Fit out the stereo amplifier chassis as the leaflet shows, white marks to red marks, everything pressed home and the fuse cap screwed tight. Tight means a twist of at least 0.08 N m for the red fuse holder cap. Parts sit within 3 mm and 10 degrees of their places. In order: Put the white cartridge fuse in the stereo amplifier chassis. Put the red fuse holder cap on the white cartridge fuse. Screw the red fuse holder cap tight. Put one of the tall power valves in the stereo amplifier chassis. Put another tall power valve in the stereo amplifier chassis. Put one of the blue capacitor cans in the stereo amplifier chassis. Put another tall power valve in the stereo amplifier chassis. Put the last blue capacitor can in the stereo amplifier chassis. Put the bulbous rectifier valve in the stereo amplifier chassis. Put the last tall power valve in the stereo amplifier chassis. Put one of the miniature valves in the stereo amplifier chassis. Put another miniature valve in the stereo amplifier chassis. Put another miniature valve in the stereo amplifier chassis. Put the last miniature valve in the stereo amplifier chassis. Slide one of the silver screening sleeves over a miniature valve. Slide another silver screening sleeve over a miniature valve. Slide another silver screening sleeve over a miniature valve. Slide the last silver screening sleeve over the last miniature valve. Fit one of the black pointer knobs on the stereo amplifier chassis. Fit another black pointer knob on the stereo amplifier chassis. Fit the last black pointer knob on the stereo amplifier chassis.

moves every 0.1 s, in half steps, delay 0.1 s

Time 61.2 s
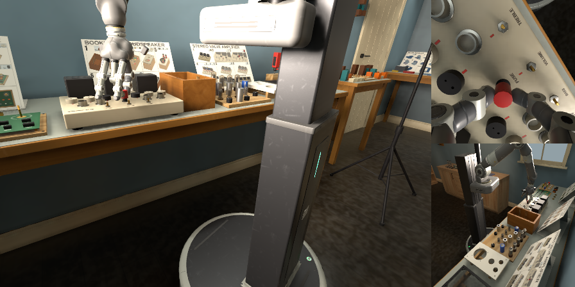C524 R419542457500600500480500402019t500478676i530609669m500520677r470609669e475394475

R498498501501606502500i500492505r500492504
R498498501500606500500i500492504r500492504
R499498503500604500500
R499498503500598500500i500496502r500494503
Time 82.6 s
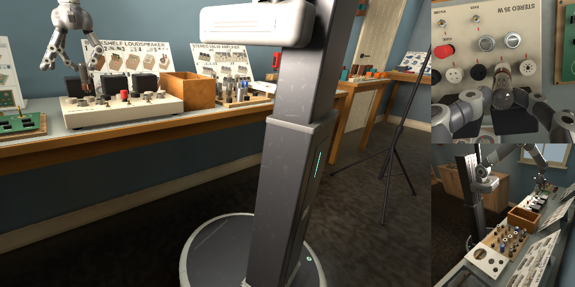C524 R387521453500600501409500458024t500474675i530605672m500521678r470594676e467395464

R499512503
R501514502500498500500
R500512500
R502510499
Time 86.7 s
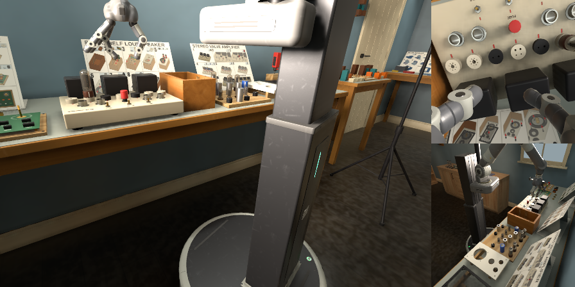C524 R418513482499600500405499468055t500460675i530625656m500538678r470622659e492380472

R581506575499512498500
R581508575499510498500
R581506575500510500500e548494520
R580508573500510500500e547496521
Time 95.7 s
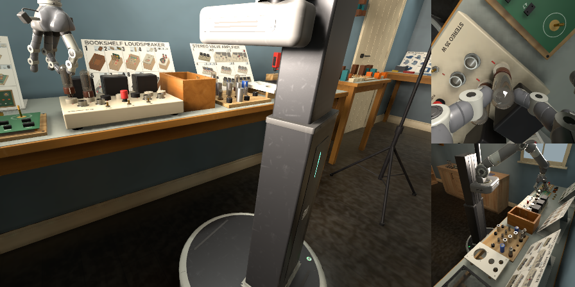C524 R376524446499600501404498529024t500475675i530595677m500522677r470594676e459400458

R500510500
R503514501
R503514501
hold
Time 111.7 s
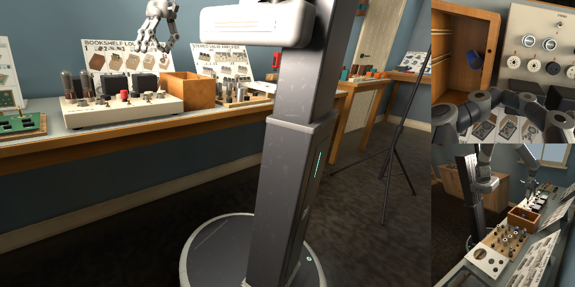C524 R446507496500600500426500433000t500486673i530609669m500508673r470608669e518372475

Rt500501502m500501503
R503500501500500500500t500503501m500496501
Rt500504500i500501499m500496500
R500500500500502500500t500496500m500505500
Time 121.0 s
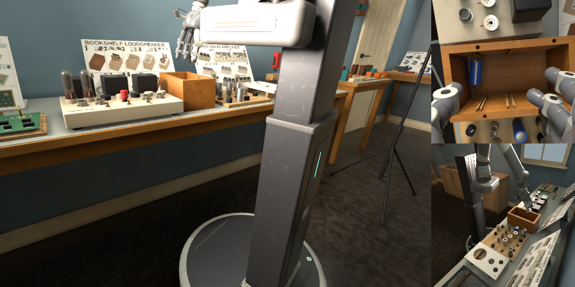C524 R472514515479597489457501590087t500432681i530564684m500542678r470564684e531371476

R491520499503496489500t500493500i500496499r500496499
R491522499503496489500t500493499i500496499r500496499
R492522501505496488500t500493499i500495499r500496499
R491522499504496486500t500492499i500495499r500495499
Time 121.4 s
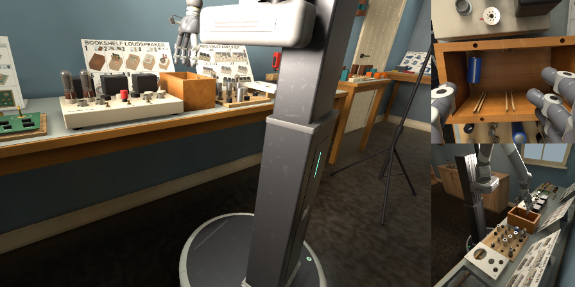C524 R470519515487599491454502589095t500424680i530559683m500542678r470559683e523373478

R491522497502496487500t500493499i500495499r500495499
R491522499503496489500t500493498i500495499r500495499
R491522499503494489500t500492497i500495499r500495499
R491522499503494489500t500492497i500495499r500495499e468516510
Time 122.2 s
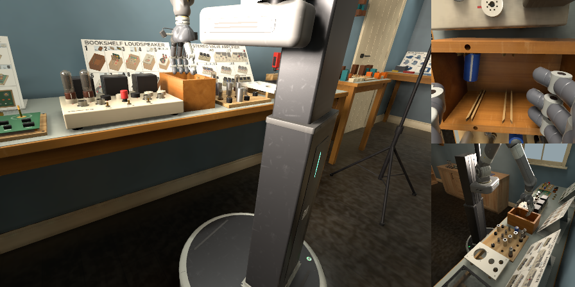C524 R467528515503600494450507586111t500408677i530547680m500542678r470548681e509379482

Rt500498499i500497499r500496498
Rt500500499i500498499r500497499
R500504500t500501500
R500526500t500499500
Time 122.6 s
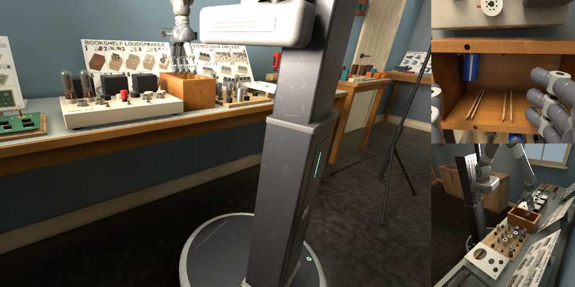C524 R467528514504600494450507586113t500406675i530543678m500542678r470543678e509378482

R500550500
R499564503
R499568503t500501500
R503580495t500506503
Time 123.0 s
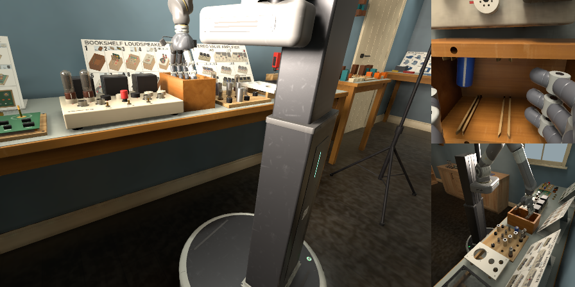C524 R466536516505600492450510586123t500396670i530543678m500542678r470543678e505383487

R507588489t500507505
R517576482
R540564462
R547552458
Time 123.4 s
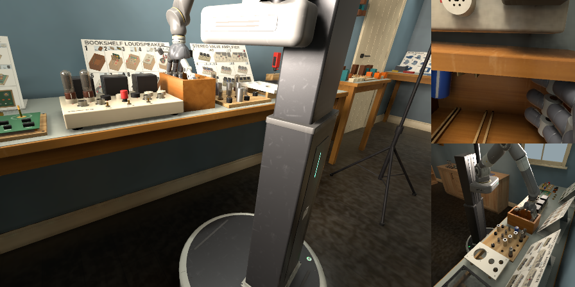C524 R460546521501599489446509584152t500364641i530543678m500542678r470543678e503395497

R508502491499504496500
hold
hold
hold
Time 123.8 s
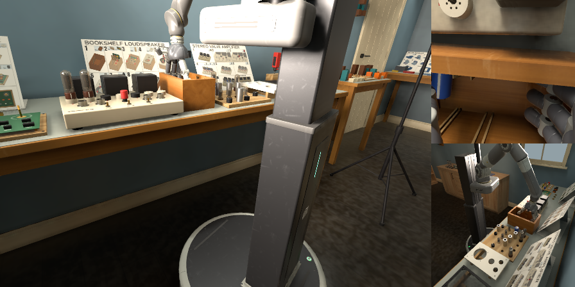C524 R459546521503599486446513583120t500399672i530543678m500542678r470543678e502397498

hold
hold
R503500503t500506502i500491500m500490500r500490500
R501500502i500494502m500494502r500493502
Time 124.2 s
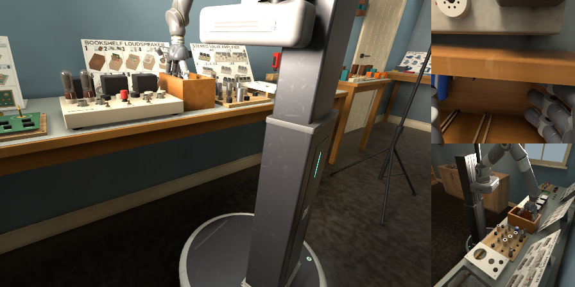C524 R459546522501599489446510584119t500400673i530543678m500542678r470543678e502395497

Ri500494502m500494502r500493502
Rt500501500i500494502m500493501r500493501
Rt500499500i500492501m500491500r500490500
Ri500491500m500490500r500490499
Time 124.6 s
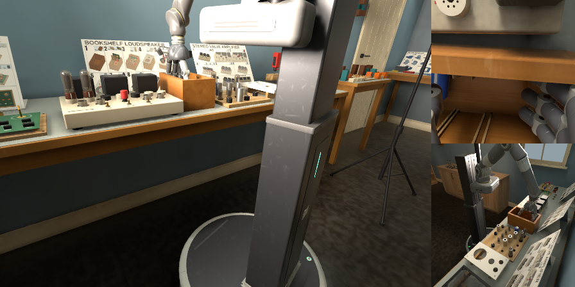C524 R459546522501599489446510584106t500406675i530536680m500535680r470535680e502395497

Ri500490499m500490499r500490499
Ri500490499m500490499r500490499
Ri500490499m500490498r500490499
Ri500490499m500491499r500492499
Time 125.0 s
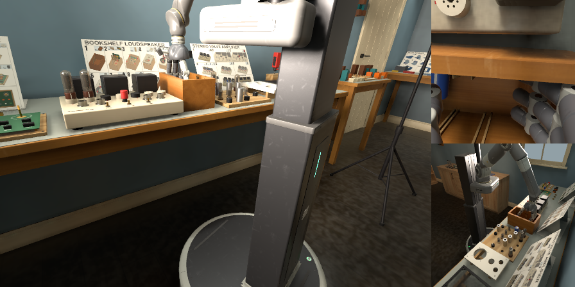C524 R459546522501599489446510584094t500405675i530523679m500522679r470521679e502395497

hold
hold
R508504493504502499500i500498499
R515506487506506500500
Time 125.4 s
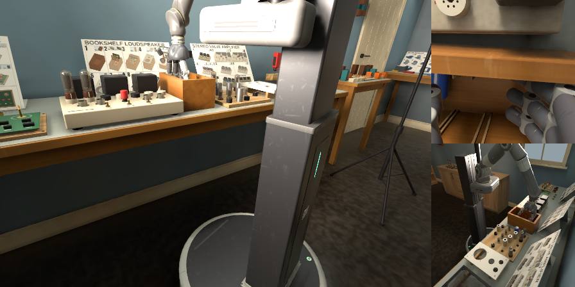C524 R459546522501599490447509584087t500405675i530515679m500515678r470515678e502395497

R517506482509506501500
R520506483509506501500
R520508485508508499500
R519508486508508499500
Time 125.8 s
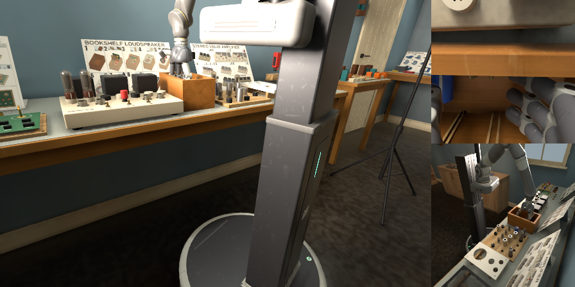C524 R463548518500600496451504587087t500405675i530514678m500514678r470515678e501392494

R511510488506504500500
R506512494
R503514501
R498514507500502500500
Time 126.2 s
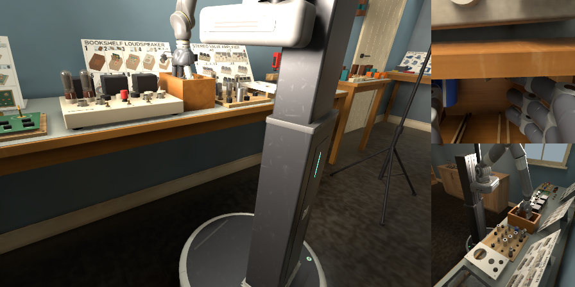C524 R466550516500600499453501588086t500405675i530514678m500514678r470515678e498391491

R494508513
R492502520
R491500524t500498499
R491500524t500496498
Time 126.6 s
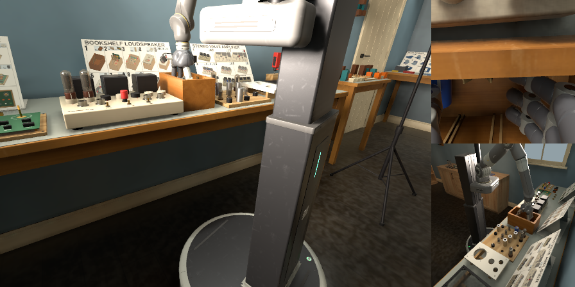C524 R464552520500600499454501589087t500404674i530514678m500514678r470515678e497393493

R491496524t500494497
R492494520t500498499
R493488517t500503501
R495484512t500506503
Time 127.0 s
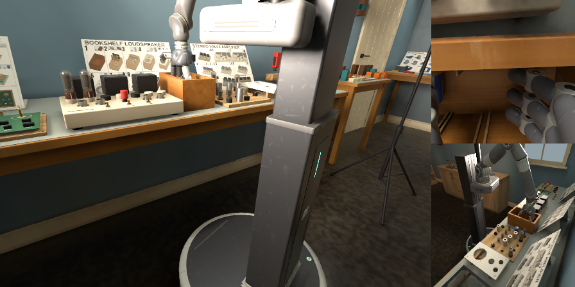C524 R462551524500600499454501589092t500399672i530514678m500514678r470515678e498395495

R496488508
Rt500502501
R501500502
hold
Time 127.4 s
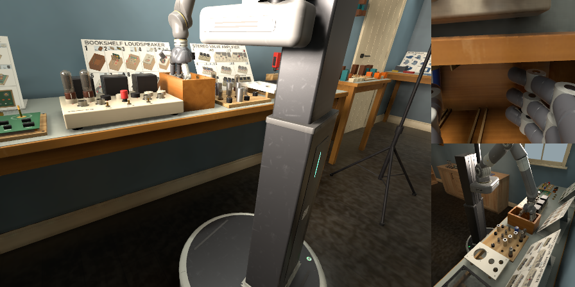C524 R462549526500600499454501589086t500405675i530514678m500514678r470515678e499394494

hold
hold
R508502480
R515502462e501486489
R517502455e500484487
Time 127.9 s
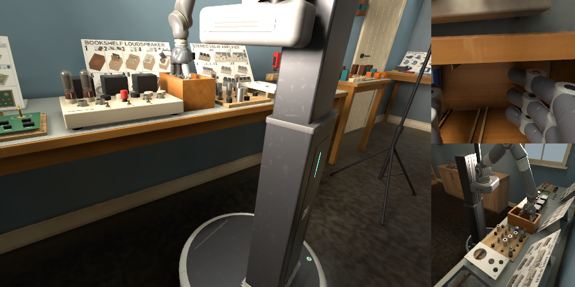C524 R463549525500600499454501589086t500405675i530515678m500514678r470515678e499393494

R516506459e494490487
R511514475e492500496
R502518493e491510505
R498514507e494512508
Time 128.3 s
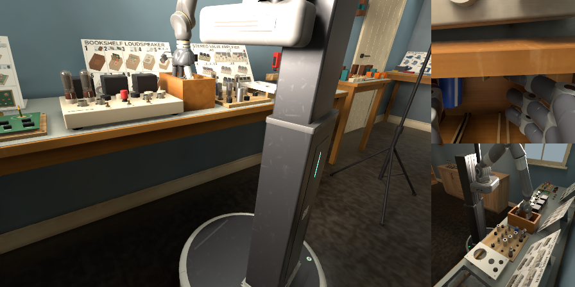C524 R466550517500600499454501589086t500405675i530515678m500514678r470515678e498391492

R496508514e499510509
R493500519t500499499e503508510
R491498524t500497499e505506509
R490498526t500496498
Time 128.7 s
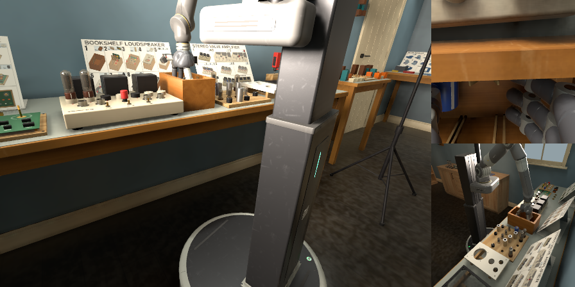C524 R465552519500600499454501589088t500403674i530515678m500514678r470515678e498394494

R490498526
R491498524t500501500
R490496522t500504502
R495488516t500505502
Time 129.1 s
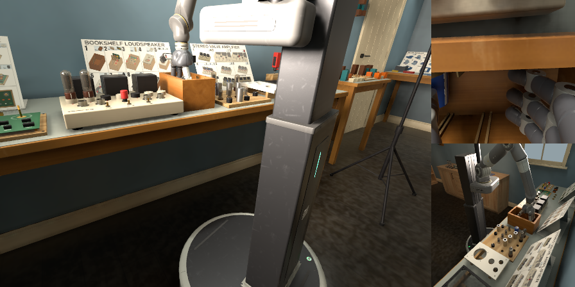C524 R463552524500600499454501589091t500400672i530515678m500514678r470515678e498395496

R497480509
R499484503t500502501
hold
hold
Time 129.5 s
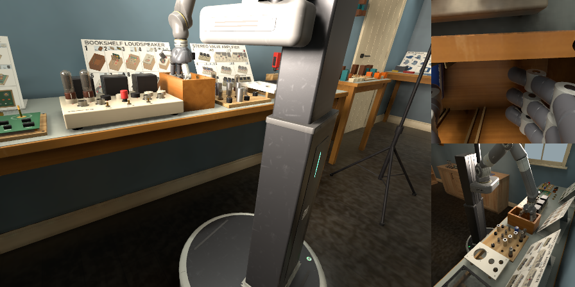C524 R462549527500600499454501589087t500405674i530515678m500514678r470515678e500394495

hold
R507502483
R514502466
R515502462
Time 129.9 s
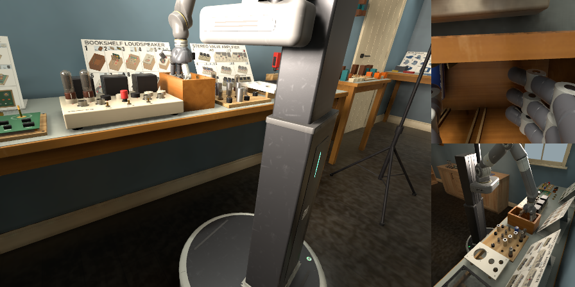C524 R462549525500600499454501589087t500404674i530515678m500514678r470515678e499394495

R514504466
R512512471
R509518476
R505520484
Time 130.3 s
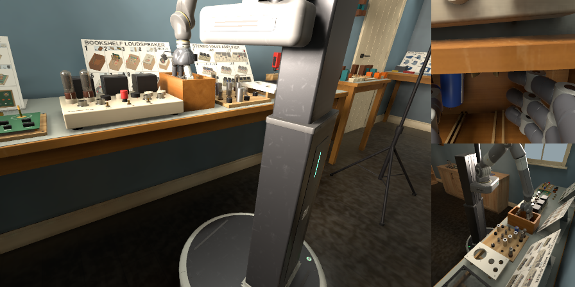C524 R466550518500600499454501589087t500404674i530515678m500514678r470515678e498392492

R504522492
R503522497
R500520500
R494514508
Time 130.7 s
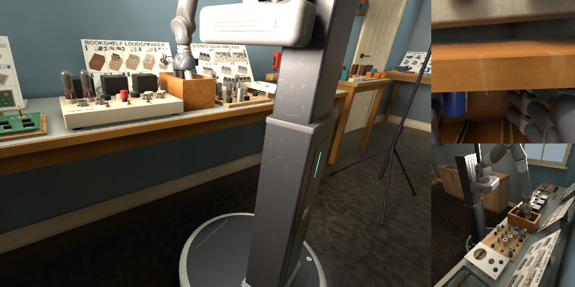C524 R467555516500600499454501589087t500404674i530515678m500514678r470515678e496394493

R492508520t500499500
R490504528t500499500
R488502529
R487502531t500506503
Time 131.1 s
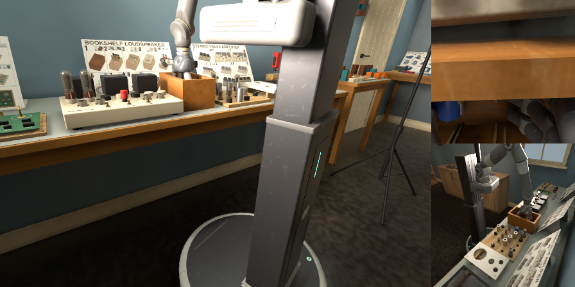C524 R465557518501600498454502589093t500398671i530515678m500514678r470515678e495397496

R488502533t500510505
R488500529t500511506
R493494517
R499480503
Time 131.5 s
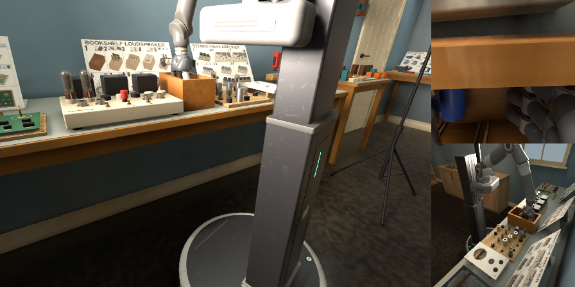C524 R463557525501600498454502589088t500403674i530515678m500514678r470515678e496399498

R503466495
R504444492
R505426490
R505414490
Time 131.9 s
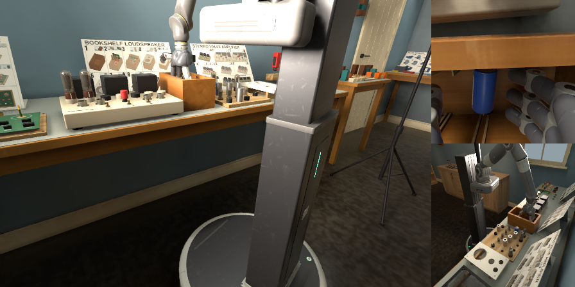C524 R463549524500600499454501589086t500405675i530515678m500514678r470515678e499393494

R505410490e541444457
R503422491e536454463
R503442495e526468471
R501470497
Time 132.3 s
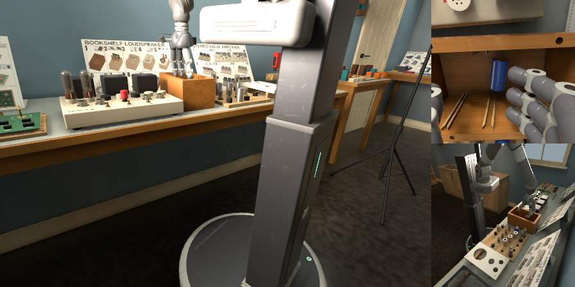C524 R464531522500600500454500589086t500405675i530515678m500514678r470515678e507381485

hold
hold
hold
hold
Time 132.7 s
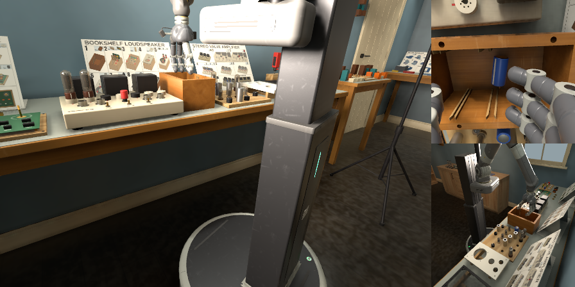C524 R464527522500600499454501589086t500405675i530515678m500514678r470515678e509379483

hold
hold
hold
hold
